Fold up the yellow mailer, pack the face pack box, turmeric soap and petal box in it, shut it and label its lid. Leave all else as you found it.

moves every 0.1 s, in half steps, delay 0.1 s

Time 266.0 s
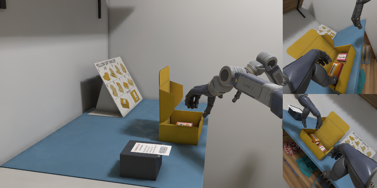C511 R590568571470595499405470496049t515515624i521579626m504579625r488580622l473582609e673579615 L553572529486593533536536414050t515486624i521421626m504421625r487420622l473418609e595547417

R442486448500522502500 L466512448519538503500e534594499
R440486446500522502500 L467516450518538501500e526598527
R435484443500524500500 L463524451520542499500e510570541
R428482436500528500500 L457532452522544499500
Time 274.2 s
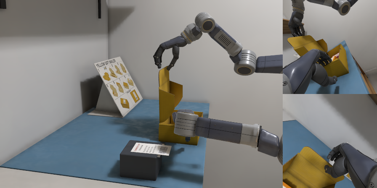C511 R521535560480598506403479516020t516531623i521565625m504567625r488569622l473571609e615532586 L541589517509579560493561421050t515486624i521421625m504420625r487420622l473418609e598571432

R502522500 Li499504500
R502508500
hold
hold
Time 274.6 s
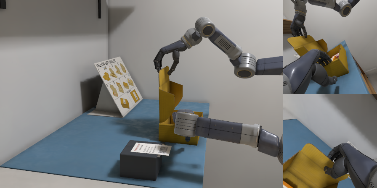C511 R522538560480598506403479516027t515526624i521568625m504568626r488569622l473571609e615535587 L541589517509579560493561421050t515486624i520421626m504420625r487420622l473418609e598571432

Rt500504500i500497500m500494499r500495500l500496500
Li500504499
Rt500504500i500497500m500494499r500495500l500495500
Rt500504500i500496500m500495500r500495500l500495500
Rr500495500l500495500
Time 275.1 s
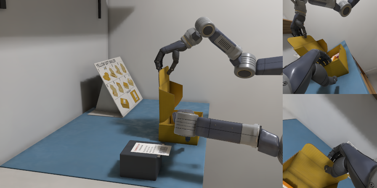C511 R522538560480598506403479516017t516530624i521564625m504561625r488563622l473565610e615535587 L541589518509579560493561421050t515486624i521421625m504420625r487420622l473418609e598571432

Rt499503500i500496500m500496500r500495500l500494500 Li501503500
Rt499504500i500496500m500495500r500495500l500494500
Ri500496500r500495500l500494500
Rt500504500i500496500m500495500r500495500l500494500
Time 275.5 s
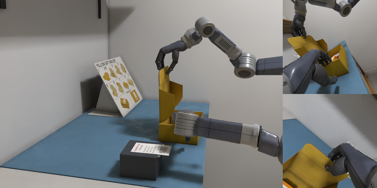C511 R521538560480598506403479516007t515535624i521559625m504556625r488556622l473558610e615535587 L541589518509579560493561421050t515486624i522421625m504420625r487420622l473418609e598571432

Rt500504500i500496500m500495500r500495500l500495500
Rt500504500i500496500r500496500
Rt500504500i500496500 Li499503500
Rt500499500i500496500m501500500
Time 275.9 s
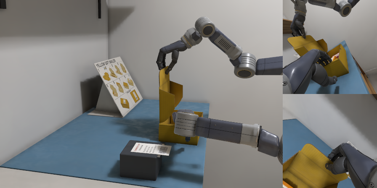C511 R522538560480598506403479516001t515537625i521555625m504552626r488552622l473553610e615535587 L541589517509579560493561421050t515486624i521421625m504420625r487420622l473418609e598571432

Rt501508498i500497499m501497499r500496500l500497500
Rt502521492i500491496m501494497
Rt504533484i499486493m500491495
Rt504534482i499484492m500490495r501494497l501497499
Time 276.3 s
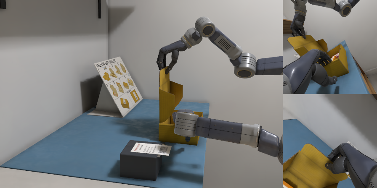C511 R522538560480598506403479516000t515539624i521553625m504551625r487550623l472551610e615535587 L541589517509579560493561421051t515486624i521421625m504420625r487420622l473418609e598571432

Rt504534482i499483492r501492496
Rt504533483
Rm502490495l501497499
hold
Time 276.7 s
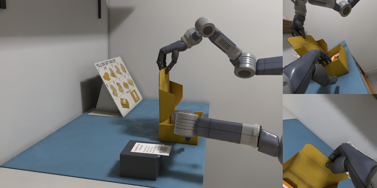C511 R522538559480598506403479515000t514540624i517552624m503551625r486549622l472550610e615535587 L541589517509579560493561421051t515486624i521421625m504420625r487420622l473418609e598571432

hold
Li500504500
Lm501509499
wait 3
Lm500509499
Li500503500
R502502502
hold
hold
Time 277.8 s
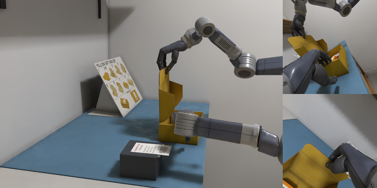C511 R522538559480598506403479515000t515540624i517552624m504551625r486549622l472550610e615535587 L541589518509579560493561421050t515486624i521421625m504420625r487420622l473418609e598571432

R502500502500502502500t503533483r503492496
R510502501507502517500e511522523
R520502497511502533500e524542543 Li500504500
R526504496510502539500
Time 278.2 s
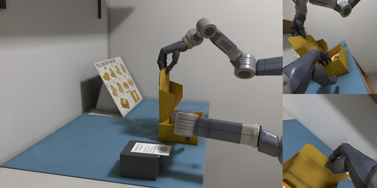C511 R523538559471595509406470514000t515540624i517552624m504551625r487549622l472550610e618539592 L541589517509579560493561421051t515486624i521420626m504420625r487420622l473418609e598571432

R524506497510502539500
R521508495512502539500
R521510495512502541500
R522512497510502541500
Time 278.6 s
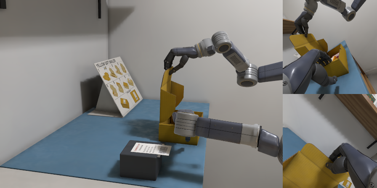C511 R527538558445582516419443510000t515540624i517552624m504551626r488549623l471552610e624552599 L541589517509579560493561421051t515486624i521421626m504420625r487420622l473418609e598571432

R520514497510502541500
R518518497512502541500e536558509
R518522497512502541500e537558505 Lm500510499
R518524497510502539500t502532483l503494498
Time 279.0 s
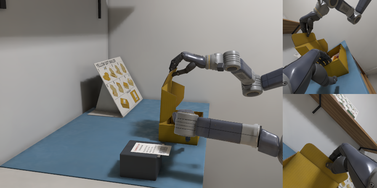C511 R531540557423560522440420504000t515540624i517553625m504551626r488550623l471552610e633564602 L541589517509579560493561421051t515486624i521421626m504420625r487420622l473418609e598571432

R516526498510504539500
R512530498510504541500 Li500504499
R510532501510502541500e538554484
R510534501510500539500e533540489
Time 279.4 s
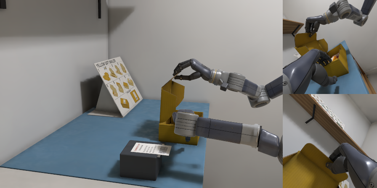C511 R534543556409532527466406496000t515540624i517553625m504551626r488550623l472551610e641577599 L541589518509579560493561421050t515486624i521421625m504420625r487420622l473418609e598571432

R508534499507500537500e521526489
R504524499503500524500i503482491l502497498e509514493
hold
Lm501510500
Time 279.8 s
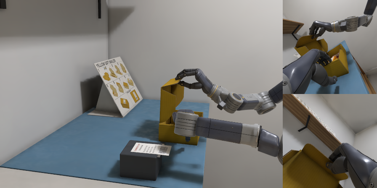C511 R536547556404510528487401490000t515540624i518552624m504551626r488549622l472549609e644581598 L541589518509579560493561421050t515486624i521421625m504421625r487420622l473418609e598571432

Rt501532484i502484492
Rt501525489i501487494m500492496r501494497l501499500 Li500503500
R500506502491502495500t500509497i501495498m500497498r500498499
R502510502485502492500t500499500i501501500m500501500r500501500l500501500
R502514500482502488500t500498500i501502500m500502500r500502500l500502500
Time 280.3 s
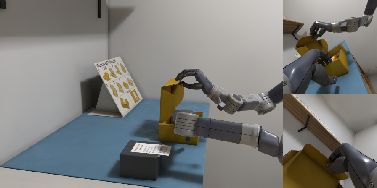C511 R536547555405513528485401494000t515539624i517553624m504552626r487550623l472550609e645582597 L541589517509579560493561421050t515486624i521421625m504420626r487420622l473418609e598571432

R502518500480504487500t500497500i500503500m500503500r500503500l500503500
R502522500482504484500t500496500i500504500m501503500r500504500l500504500
R502530500483502478500t500489500i501513500m501514499r501515499l501516500 Li500504501m500510499
R502534500488500473500t500481500i501519500m501521499r501527498l500522500
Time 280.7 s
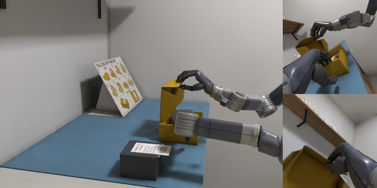C511 R537551555408526528475404507008t514535624i518558625m505558627r487557623l472554609e645585594 L541589517509579560493561421050t515486624i521421625m504420626r487420622l473418609e598571432

R500536502492500471500t500476500i502532498m500530496r501534496l500527500
R496534501494500473500t500473500i504536496m500532495r502532495l497527498
R492532501494500475500t501478500i505537494m500533493r500522499l499522496 Li500504499m501510498
R488528504493500477500t501483500i505525495m499524495r499509501l501513496e488488504
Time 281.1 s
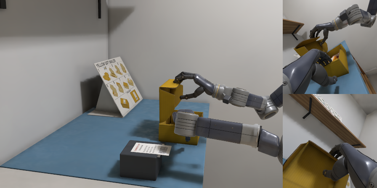C511 R537559555415546526456411513075t514507625i521598623m505597622r489596619l471589609e644585593 L541589518509579560493561421050t515486624i521421626m504421626r487420622l473418609e598571432

R488524504493500481500i500500502m499512499r499501503l501506498 Li500503499
R488522504494500485500i498487506m499494505r499495503l502502499 Lm500509499
R490518503494500487500i497486505m500489505r499492503l501502499
R502506500497500490500i498489503m500488504r499491502
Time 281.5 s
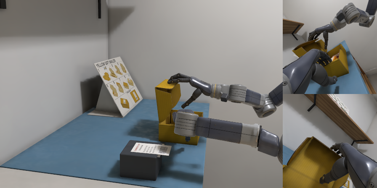C511 R535563556421557523445418516096t515494625i522608623m504609622r488605621l472599605e642582593 L541589518509579560493561421050t515486624i521421625m504421625r487420622l473418609e598571432

R516492496i498490503m500491503r500493501
R527482494i499491502m500493502r500495501l499500500
R529474494500500500500m500494502
R520466495500500498500i499494501r500501500
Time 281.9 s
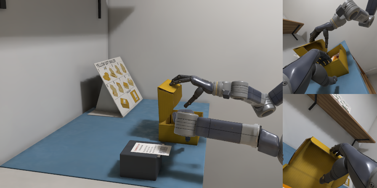C511 R539560554422559523444419517090t515494625i521599626m504600626r487597623l472600605e643583593 L541589518509579560493561421050t515486624i521421625m504421625r487420622l473418609e598571432

R508460499499500494500m500497500r500503499e477474507
R498458502497500490500m500499500l500499500e467464507 Li499503500
R490462503496500486500i500499500m500502499r500502499
R479474505495500482500i500503499l501499501
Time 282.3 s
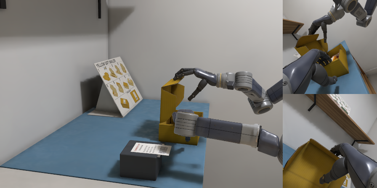C511 R540552554426563522439423518086t515494625i520594626m504596626r487599622l472599605e636576594 L541589518509579560493561421050t515486624i521421625m504421625r487420622l473418609e598571432

R469488508493500481500i501505499m500503499l501499501
R471496508494500485500
R479498507496500488500l500501500
R488500504 Li500503500m501509500
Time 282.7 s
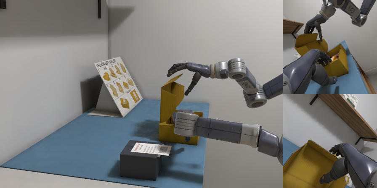C511 R535550556435573519430432521090t515494625i521599626m504599625r487600621l473598606e630570593 L541589518509579560493561421050t515486624i521421625m504421625r487420622l473418609e598571432

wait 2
Lm500509499
Li500503499
hold
R503500506500500498500
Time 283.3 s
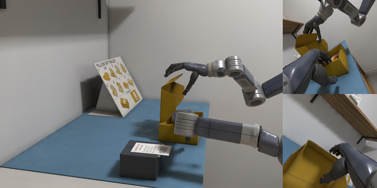C511 R534550556436574519429433521090t515494625i521599626m504600625r487600621l473598605e630570593 L541589518509579560493561421050t515486624i521421625m504421625r487420622l473418609e598571432

R507500533502498486500
R513498563502494473500e512474541
R519496588501490464500e516462554 Li500503500
R522498600502488457500e518456556
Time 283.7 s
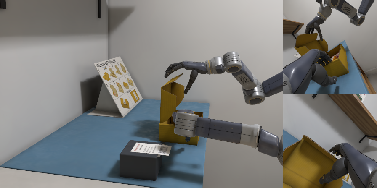C511 R536551566446583518419444518090t515494625i521599625m504600625r487600621l473598605e632565601 L541589518509579560493561421050t515486624i521421625m504420625r487420622l473418609e598571432

R519500588503484463500
R513500565504480471500 Li500503501
R505502536506476483500
R496506515505470495500
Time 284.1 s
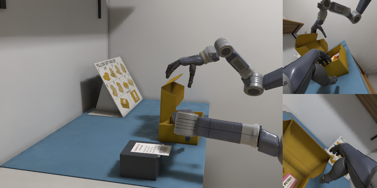C511 R540551583467593515406466504090t515494625i521599625m504600625r487600621l473598605e636558609 L541589518509579560493561421050t515486624i521421626m504421625r487420622l473418609e598571432

R492508503505464505500
R492510497506460511500 Lm500509500
R489512495506456515500
R489514493505452518500 Li500503499
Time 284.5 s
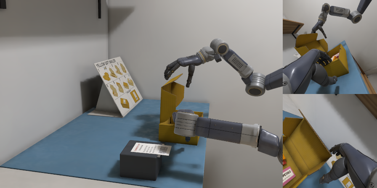C511 R538553583459591508411462476090t515494625i521599625m504600625r487600621l473598605e641562611 L541589518509579560493561421050t515486624i521421626m504420625r487420622l473418609e598571432

R491516491503454518500
R492514489500458516500
R497514480494464513500
R504514473489470508500 Li500503500
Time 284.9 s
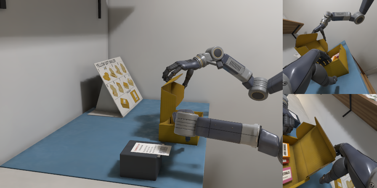C511 R535556580448585493429452448090t515494625i521599625m504600625r487600621l473598605e643567609 L541589518509579560493561421050t515486624i521421625m504421625r487420622l473418609e598571432

R514514474487474508500
R527516478486474512500e519534489
R540524482488470514500
R546530485490466516500
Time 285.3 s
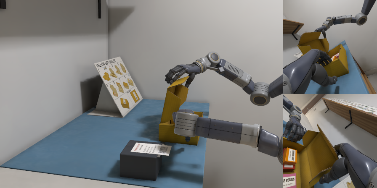C511 R540559575444579473445441440091t515494625i520600625m504600625r487600621l473598605e647575607 L541589518509579560493561421050t515486624i521421625m504421625r487420622l473418609e598571432

R545536488492462513500i501499500
R539536488493462509500 Lm501508499
R523522493497474505500i501498501
Ri501498501
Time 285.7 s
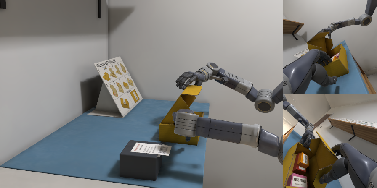C511 R549566571447571454468433433091t515494625i520600625m504600625r487600621l473598605e649580603 L541589518509579560493561421050t515486624i521421625m504421625r487420622l473418609e598571432

Rt500501500
Ri502497501 Lm500508500
R503500504502502500500i502497500
R517502520502510500500
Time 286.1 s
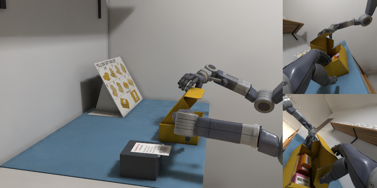C511 R549566571448571453469433432090t515494625i521600626m504600625r487600621l473598605e649579604 L541589518509579560493561421050t515486624i521421625m505421625r487420622l473418609e598571432

R529506534500520500500 Lm499508500
R534506525497532496500
R529506506495540491500e559540488
R527504492492546489500 Li499503500
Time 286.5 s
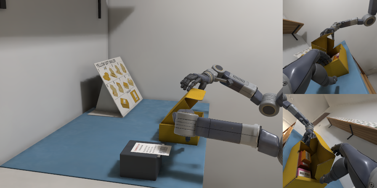C511 R555567577442572463455433440090t515495625i522600625m504600625r487600621l473598605e660587602 L541589518509579560493561421050t515486624i521421625m504420625r487420622l473418609e598571432

R524502484490550489500i500497501
R523502479490554487500
R521500475490554485500
R516498469493552483500i500496501
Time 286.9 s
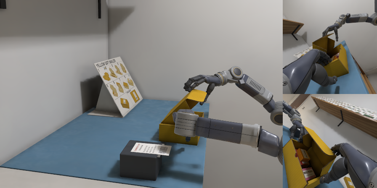C511 R560568574438576482430436468090t515495625i521600625m504600625r487600621l473598605e668595594 L541589517509579560493561421051t515486624i521421625m503420625r487420622l473418609e598571432

R509496462497550478500
R501492451495546468500 Lm501508499
R494488440494542458500i501497501 Li500503500
R487484435495538450500 Lm501508499
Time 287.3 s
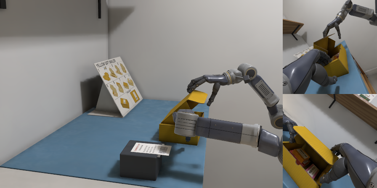C511 R562567566451587499413451500089t515495625i521599625m504600625r487600621l473598605e652590591 L541589518509579560493561421050t515486624i520421626m504421625r487420622l473418609e598571432

R484482434492534447500
R485480436492528447500
R486482441493520449500 Li500503499
R488488461492512457500 Lm500508500
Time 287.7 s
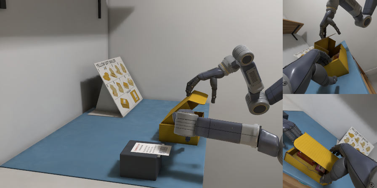C511 R559563553488599502404488525090t515495625i521599625m504600625r487600621l473598605e625570583 L541589518509579560493561421050t515486624i521421626m504421625r487420622l473418609e598571432

R493496481493504469500
R488508498495500479500 Li500503500
R479522505495500482500
R475534508499500494500
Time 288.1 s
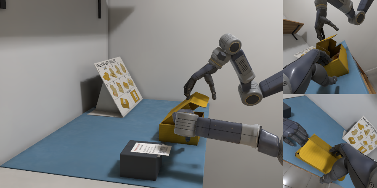C511 R557564549511599497405511529089t515495625i522598626m504600625r487600621l473598605e620563579 L541589517509579560493561421051t515486624i521421625m504420625r487420622l473418609e598571432

R475542510501500508500
R485532508501500508500
R496514503
Lm499509500
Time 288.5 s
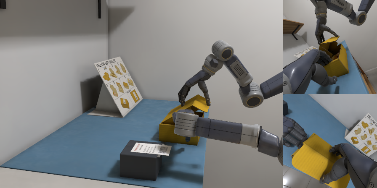C511 R553570550509600497405509529090t515494624i522598626m504600625r487600621l473598605e622567579 L541589517509579560493561421051t515486624i521420625m504420625r487420622l473418609e598571432

Ri499500500
R500504502500500502500i499498500m500497500r500497500l499497501
R500508502503500510500i500491499m500488500r500488500l500490504
R500512502507500519500i500498500m500487500r500487500l500490503
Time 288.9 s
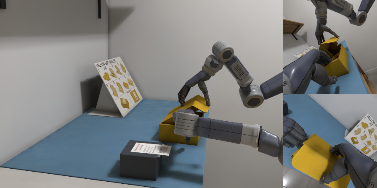C511 R553570550507600498405507529088t515494624i521597626m504598625r487598621l473595607e623568580 L541589517509579560493561421051t515486624i521421625m503420625r487420622l473418609e598571432

R502514502508500525500t500504501m500499500r500496500l500498501
R504514501508500529500t500509502i500500501m500501501l499505498 Li500504500m501509499
R502512502508500525500t500510501i500497500m500501500r500502500l499505498
R498510500507500521500e524522513
